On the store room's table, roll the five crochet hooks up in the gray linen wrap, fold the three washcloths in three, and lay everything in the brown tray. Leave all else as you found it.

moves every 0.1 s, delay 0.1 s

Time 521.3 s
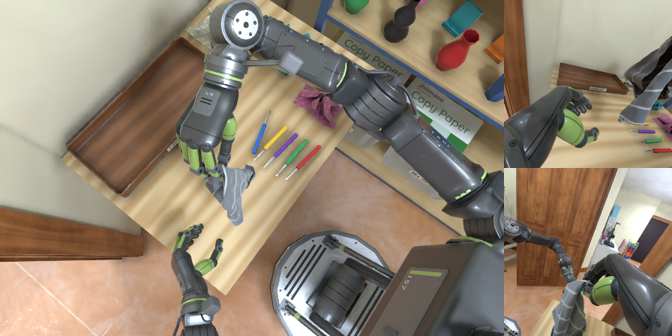C576 R487635287509586450445462426000t515544622i522556625m504554624r488551622l472553609e557642321 L477696264543555572584504446039t515480624i521426625m504426625r487425622l472424609e484679140

L515497520503500498500m500499500r500499500l500499500
L517497521
L517499521502500499500
L516502521
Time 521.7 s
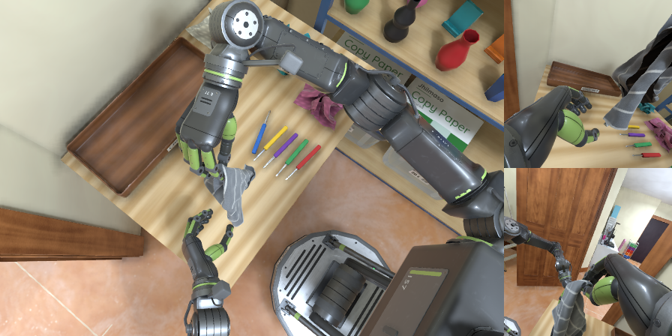C576 R487636287509586450445462426000t515544622i522556625m504554624r488551622l472553609e557642321 L483694272545551574584504446042t515481625i522425625m504425625r487424622l472423609e483685148

L514506520
L513509518
L511511515
L508509511
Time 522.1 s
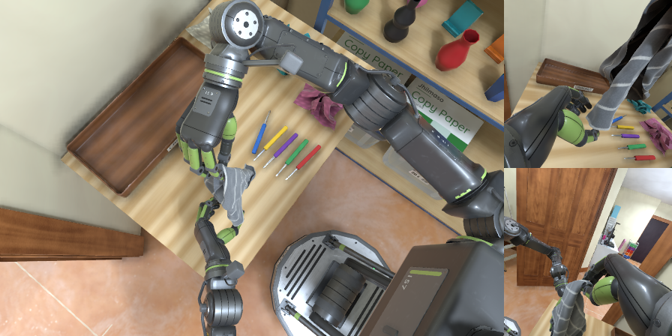C576 R487636287509586450445462426000t515544622i522556625m504554624r488551622l472553609e557642321 L489697281545550574584504446042t515481625i522425625m504425625r487424622l472423609e484693157

L506508508
L504504505
hold
hold
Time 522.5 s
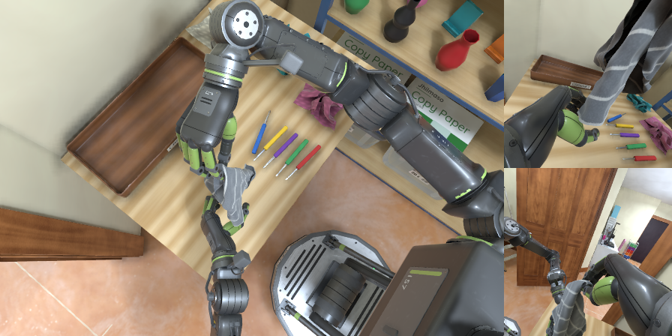C576 R487635287509586450445462426000t515544622i522556625m504554624r488551622l472553609e557642321 L491701285545550574584504446042t515481625i522425625m504425625r487424622l472423609e486697161

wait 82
Lt500497499r500506500l500505500
Lt501493499i499503500m500502500
Lt500495500i499505500m500505500
Lt500498500r500501500
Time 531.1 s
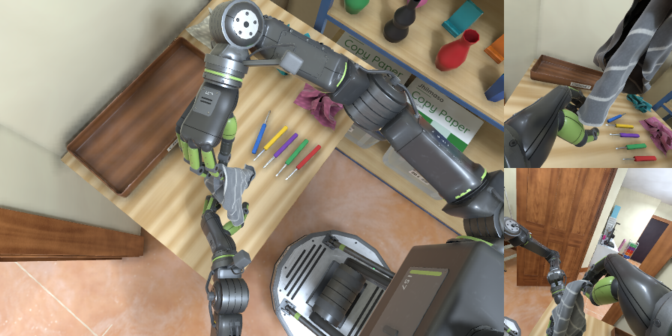C576 R487635287509586450445462426000t515544622i522556625m504554624r488551622l472553609e557642321 L491700285545550574584504446036t515477624i521426625m504426625r487429622l472427609e486697161

Lt500499500i500501500m500501500r500502500l500503500
Lt500501500i500501500m500501500r500501500l500501500
Lt500497500i500501500r500504500l500504500
Lt500500501i500501500r500501500l501501500
Lt500498500i500501500r500503500l501503500
Lm500501500r500500499l501500500
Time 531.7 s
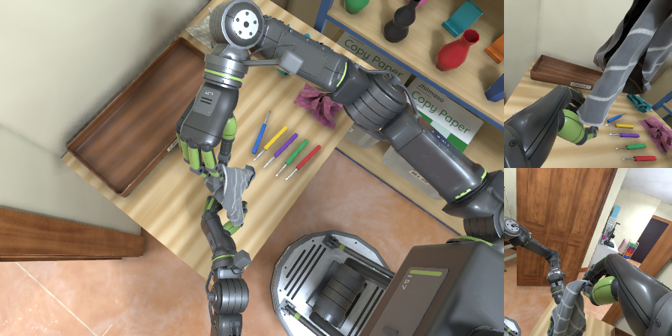C576 R487635287509586450445462426000t515544622i522556625m504554624r488551622l472553609e557642321 L491700285545550574584504446030t515475625i521430625m504429625r487433622l472431609e486697161

Lt500495499i500502500r500502500l500502500
Lt500499500i500501500m500501500r500499500l500499500
Lt500497500i500501500r500502500l500502500
Lt500501500m500501500r500499500l500499500
Lt500498500i500501500r500503500l500503500
Lt499500500m500501500r500501500l500501500
Lt500498500r500502500l500502500
Lt500493498i500503499m500502499r500501500l500501500
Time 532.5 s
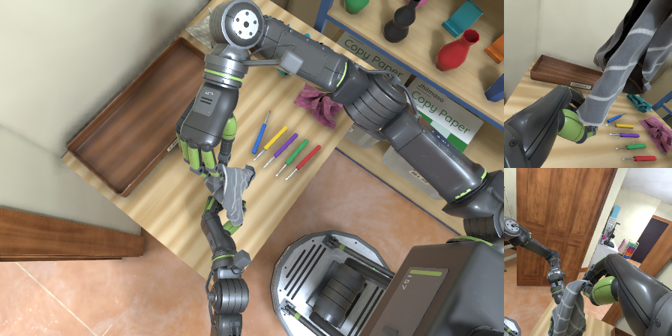C576 R487635287509586450445462426000t515544622i522556625m504554624r488551622l472553609e557642321 L491700285545550574584504446025t515471624i521432625m504431625r487435622l473433610e486697161

Lt500501500i500501500m500501500
Lt500496499i500502500m500501500r500501500l500501500
Lt501493498i500504499m500502499
Lt501488497i500506499m500503499r500501500
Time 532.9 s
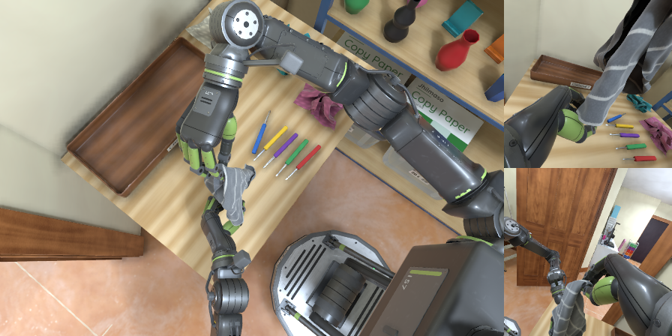C576 R487635287509586450445462426000t515544622i522556625m504554624r488551622l472553609e557642321 L491700285545550574584504446018t515466623i521435625m504433625r487437622l473435610e486697161

Lt500504501i500499500m500499500l500501500
Lt500503501i500499501m500500501r500502500l500502500
Lt499507503i500501501m500503501r500501500l500501500
hold
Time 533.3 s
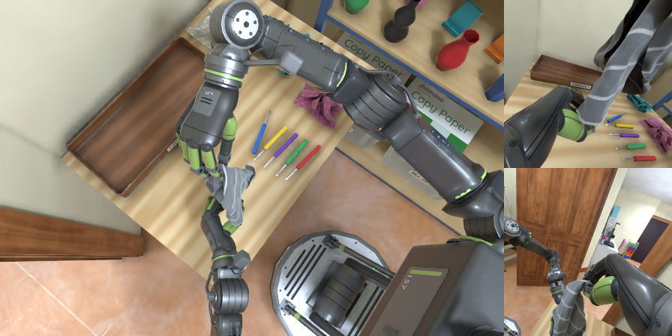C576 R487635287509586450445462426000t515544622i522556625m504554624r488551622l472553609e557642321 L491700285545550574584504446016t516466623i521436625m504433625r487438622l473436610e486697161

Lt500503501i501500500m500502500r500501500l500501500
Lt500501500i501501500m500502500l500502500
Lt500499500m500499500r500504500l500504500
Lt500494499i500503500m500501500
Lt500499500i500501500m500501500r500502500
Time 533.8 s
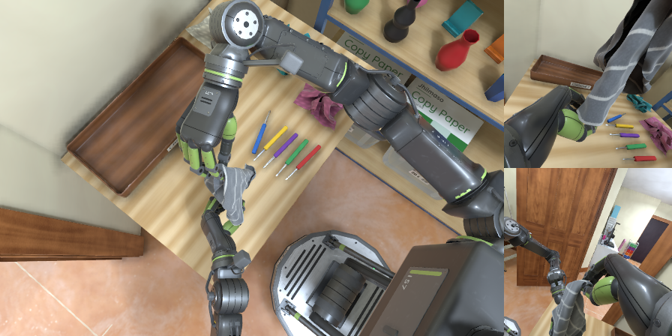C576 R487635287509586450445462426000t515544622i522556625m504554624r488551622l472553609e557642321 L491700285545550574584504446016t515468624i521438625m504437625r487440622l472438610e486697161

Lt500495498i499502499m500502499r500502500l500502500
Lt500501500i499500500m500501500r501500500l500500499
Lt500496499i500502500r500502500l500501500
Lt501492498i500504499m500502500r500501500
Lt501488496i500507498m500503499
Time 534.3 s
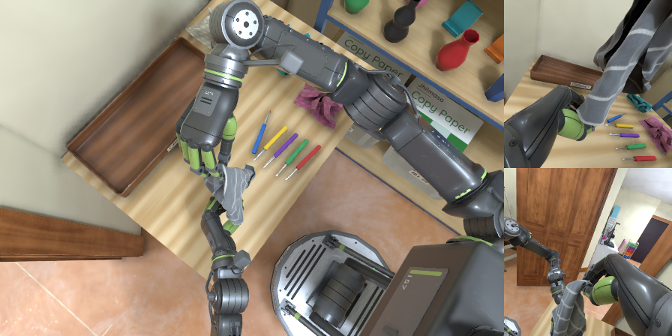C576 R487635287509586450445462426000t515544622i522556625m504554624r488551622l472553609e557642321 L491700285545550574584504446009t515463623i521441625m504438625r488443622l472441609e486697161

Lt500504501i500499500m500501500r500498500l500499500
Lt499505502i500498501r500501500l500502500
Lt500500501i500501500m500501500
Lt501490497i500505498m500502499
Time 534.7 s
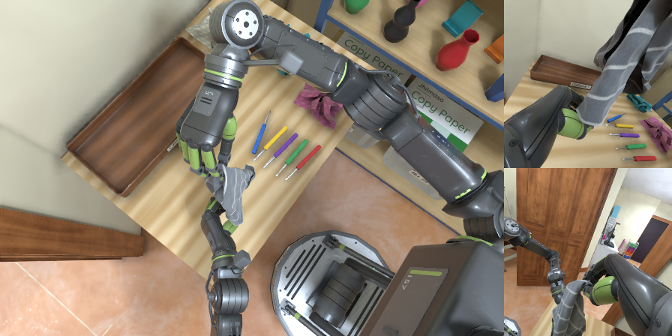C576 R487635287509586450445462426000t515544622i522556625m504554624r488551622l472553609e557642321 L491700285545550574584504446006t515462623i521442625m504440625r487443622l472442610e486697161

Lt500502501i500500501m500501501
Lt500501500i500499500m500500501r500502500l500501500
Lt500497499i500502500m500501500
Lt501489496i500506498m500503498r500502500l500501500
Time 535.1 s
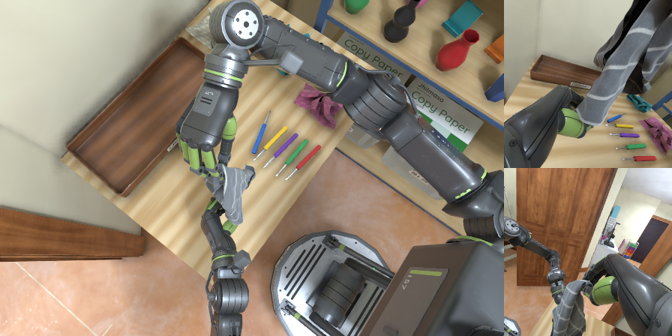C576 R487635287509586450445462426000t515544622i522556625m504554624r488551622l472553609e557642321 L491700285545550574584504446003t516460623i521443625m504441625r487445622l472443610e486697161

Lt499504502i500498501m500501500r500499500l500499500
Lt500504501i500498500r500501500l500501500
Lt500499499i500502499m500501500
Lt501490496i500506498m500504499r500502500l500502500
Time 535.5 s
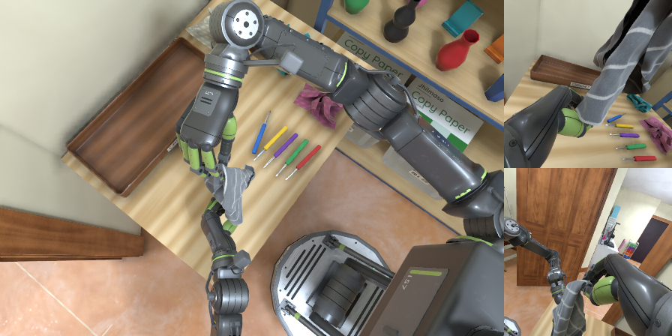C576 R487635287509586450445462426000t515544622i522556625m504554624r488551622l472553609e557642321 L491700285545550574584504446002t515460623i521444625m504442625r487446622l472444610e486697161

Lt500504501i500498501m500501500l500502500
Lt500503503i500501502m500503501r500505500l500506500
Lt500503503i500502501m500503501r500505500
Lt500499501i500505500m500504500r500505500
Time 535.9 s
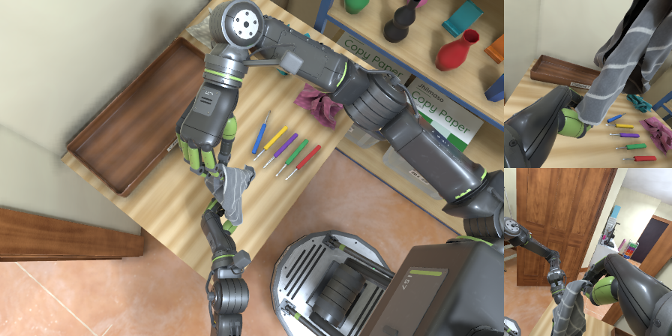C576 R487635287509586450445462426000t515544622i522556625m504554624r488551622l472553609e557642321 L491700285545550574584504446000t515459623i521444625m504445625r487448622l472447610e486697161

Lt500495500i500507499m500505500
Lt500494500m500505500
Li500506499m500505500
Lt500495499i499504499m500501500
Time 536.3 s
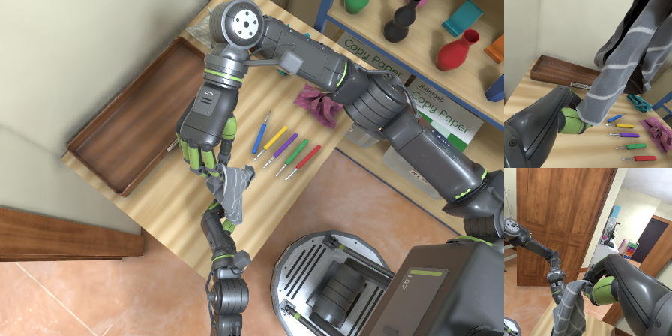C576 R487635287509586450445462426000t515544622i522556625m504554624r488551622l472553609e557642321 L491700285545550574584504446000t515459625i522448626m504450626r487453622l472451610e486697161

Lt501488496i499508497m500504498
Lt501483494i498511496m501505497
Lt502481493i499511495m501506497
Li499510496
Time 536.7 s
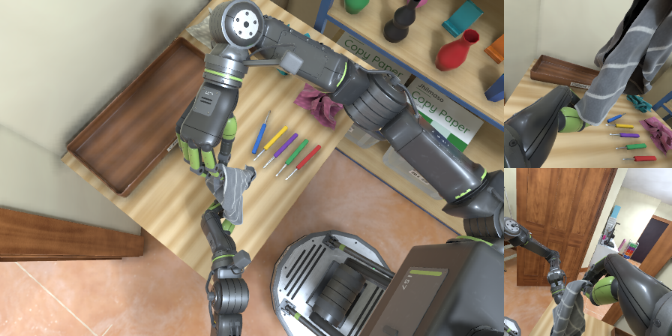C576 R487635287509586450445462426000t515544622i522556625m504554624r488551622l472553609e557642321 L491700285545550574584504446000t514457625i521451625m504452626r487453622l472451610e486697161

hold
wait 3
Lt502483494
L501499499t502488496i498507497m500503498r500498500l500499500
L500499498t501500499i498497500m500495500r500492500l500494500
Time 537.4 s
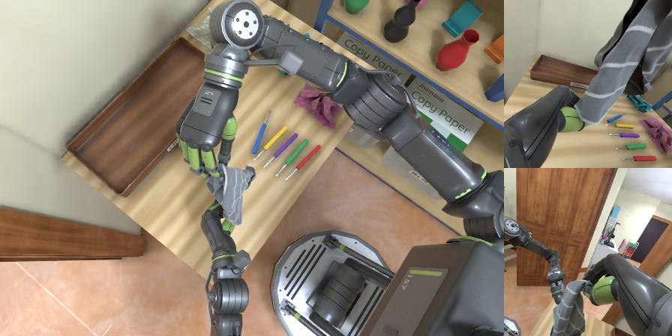C576 R487635287509586450445462426000t515544622i522556625m504554624r488551622l472553609e557642321 L491700285545550574584504446000t514456625i523451625m504451626r487453622l472451610e486697161

L499498497t501502499i499498500m500496499r500494500l500495500
L499497497t501512499i500487501m500487501r500491500l500490500
L500496496t501506500i500495500m500495500r500495500l500495500
L500496496t501511500i499489500m500490500r500491500l500493500
